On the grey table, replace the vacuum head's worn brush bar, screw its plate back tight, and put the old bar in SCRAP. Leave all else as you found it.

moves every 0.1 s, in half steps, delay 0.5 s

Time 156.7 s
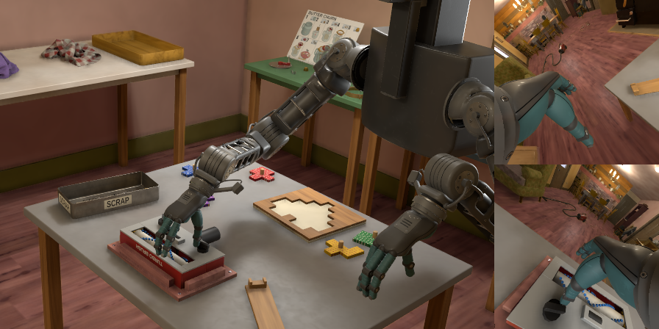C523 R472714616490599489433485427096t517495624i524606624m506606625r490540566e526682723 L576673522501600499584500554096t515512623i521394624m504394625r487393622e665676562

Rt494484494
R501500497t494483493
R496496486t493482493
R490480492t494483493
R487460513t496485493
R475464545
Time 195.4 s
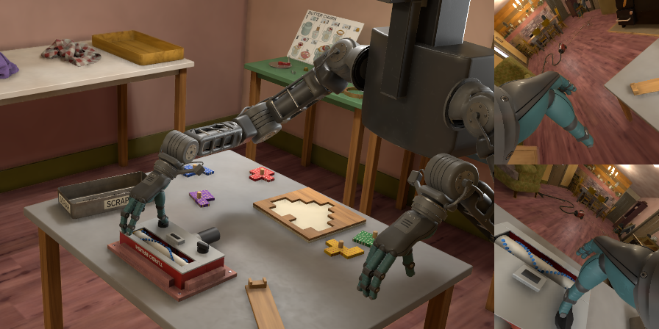C523 R447715641491599490433486427096t516481618i524606624m506606625r490540566e521675736 L577673522501600499584500554096t515512623i521394624m504394625r487393622e664677562

Rt490505501
Rt489505501
R498500504t488503501
R506500499t488504501
R511500496t489505501
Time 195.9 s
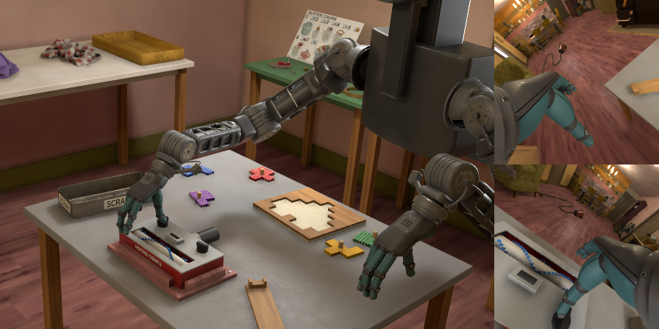C523 R446715641491599490432486428096t518480619i524606624m506606625r490540566e520675736 L577673522501600499584500554096t515512623i521394624m504394625r487393622e665677562

R508502493
R498500497
R489500502t495502500
R485498509t496501500
R480498514t496501500
R481498518t495502500
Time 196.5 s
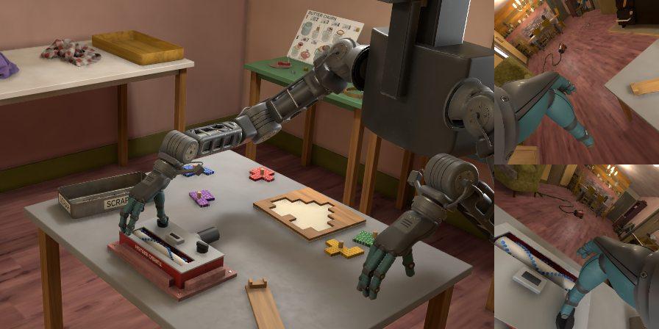C523 R448715640491599490432486428096t510482619i524606624m506606625r490540566e521676736 L577673522501600499584500554096t515512623i521394624m504394625r487393622e664677562

R483500522t494503500
R485500523t492502500
Rt491504500
Rt490499499
Rt489502500
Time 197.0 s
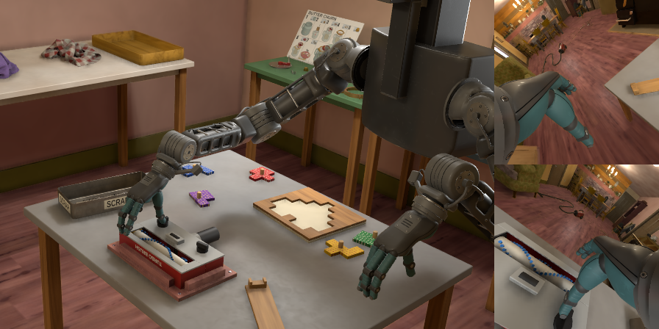C523 R445715641491599489432486428096t517480619i524606624m506606625r490540566e520675735 L577673522501600499584500554096t515512623i521394624m504394625r487393622e665677562

Rt489500500
R495502508t488502500
R502502499
R508498490t487502500
R508480490t487502500
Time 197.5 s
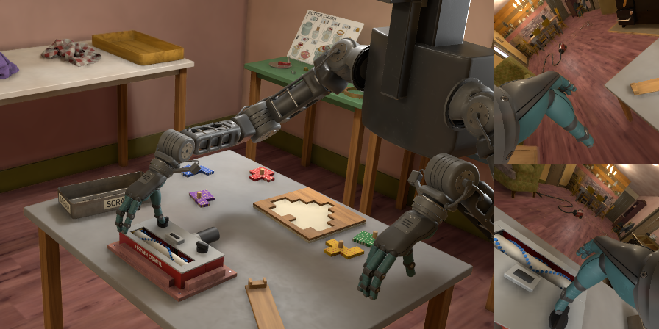C523 R444714642491599489432486428096t523483620i524606624m506606625r490540566e520675736 L577673522501600499584500554096t515512623i521394624m504394625r487393622e664677562

R504464500t489502500
R499468526
R500490547t503502502
R500512544t506502503
R499520526e504494523
R499524510t503501501
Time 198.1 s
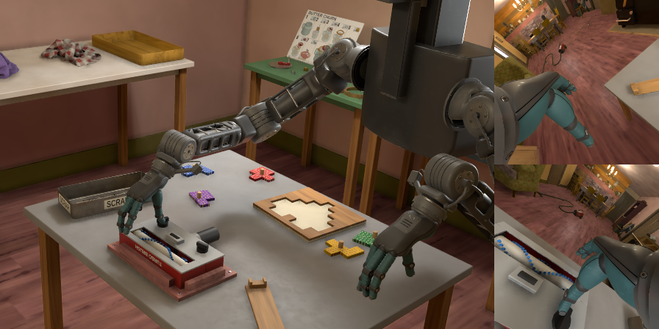C523 R446712641491599490432486428096t512485620i524606624m506606625r490540566e520674736 L577673522501600499584500554096t515512623i521394624m504394625r487393622e664677562

R502522503
R510518501
R514508501
R518500499
R517498497
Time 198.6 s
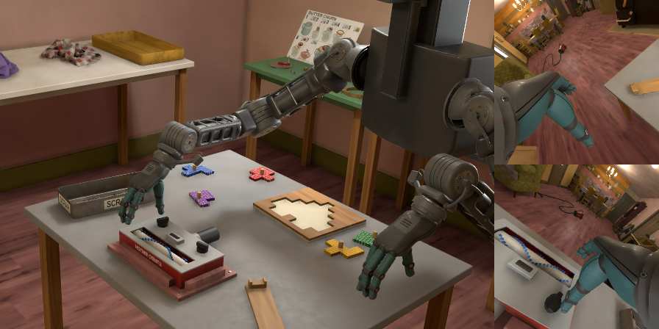C523 R445712648490599490433486427096t514487623i524606624m506606625r490540566e521673743 L576673522501600499584500554096t515512623i521394624m504394625r487393622e665676562

R516500493
R513500490t502499500
R511502491t504498500
Rt506498500
Rt507499500
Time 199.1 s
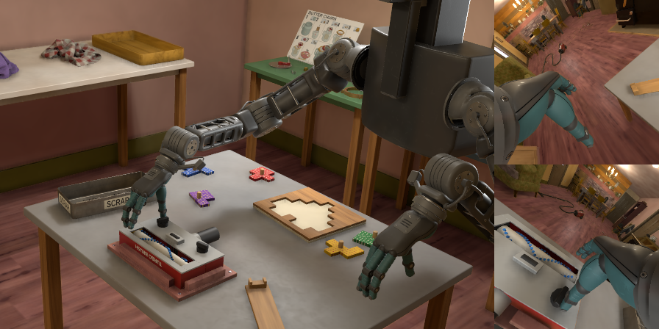C523 R448714649490599490433486427096t514488623i524606624m506606625r490540566e522674744 L576673522501600499584500554096t515512623i521394624m504394625r487393622e665676562

Rt508499500
Rt508499500
hold
Rt508499500
hold
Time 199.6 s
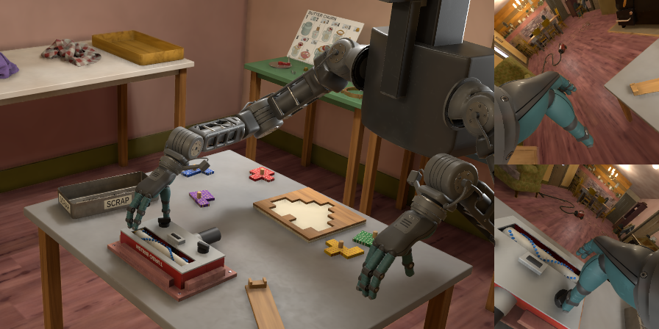C523 R450714648490599490433486427096t511488623i524606624m506606625r490540566e523674744 L576673522501600499584500554096t515512623i521394624m504394625r487393622e665676562

hold
hold
Rt505501501
Rt505502501
R506500494t505502501
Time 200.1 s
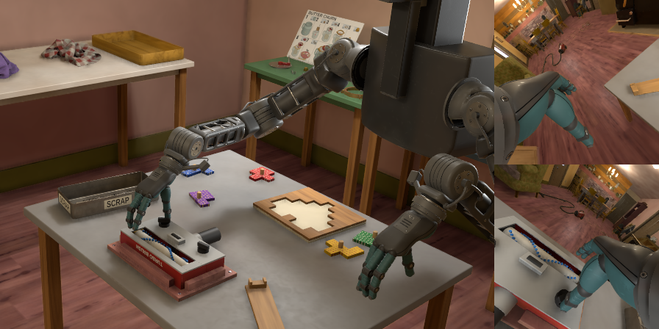C523 R450715648490599490433486427096t515487623i524606624m506606625r490540566e523674744 L576673522501600499584500554096t515512623i521394624m504394625r487393622e665676562

R508500490t504502501
R508500486
R507502484t504502501
hold
R504500491t505503501
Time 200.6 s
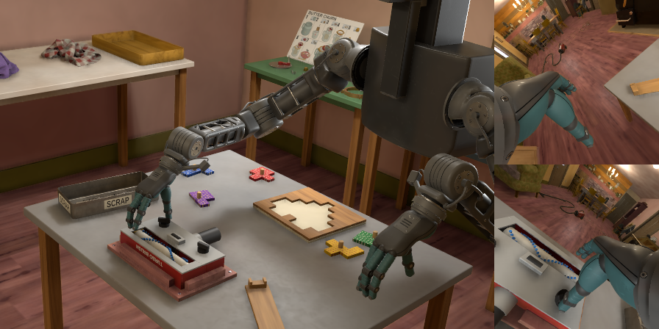C523 R450715648490599490433486427096t517486623i524606624m506606625r490540566e523674744 L576673522501600499584500554096t515512623i521394624m504394625r487393622e665676562

Rt505504501
hold
Rt507504501
Rt505504501
R502500492
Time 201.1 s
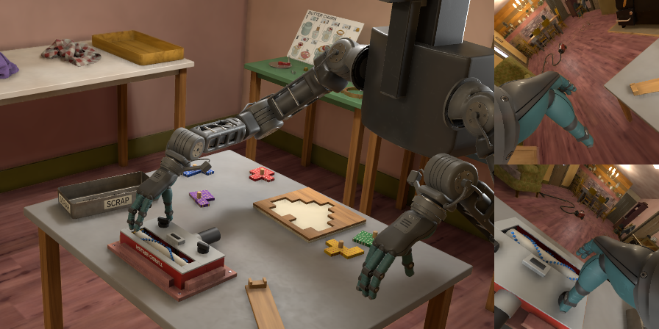C523 R451715646490599490433486427096t515486622i524606624m506606625r490540566e523675743 L576673522501600499584500554096t515512623i521394624m504394625r487393622e665676562

R501498486t506503501
R499498482
R496498481t508503501
R497498483t509505502
R498498485
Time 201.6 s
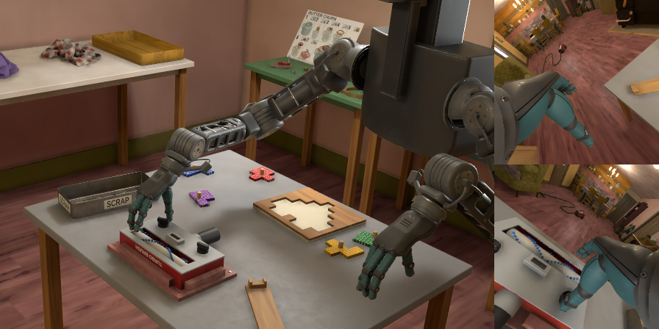C523 R451715646490599490433486427096t515488622i524606624m506606625r490540566e523675743 L576673522501600499584500554096t515512623i521394624m504394625r487393622e665676562

Rt509508502
Rt508511503
Rt508512503
Rt506510502
Rt505508501
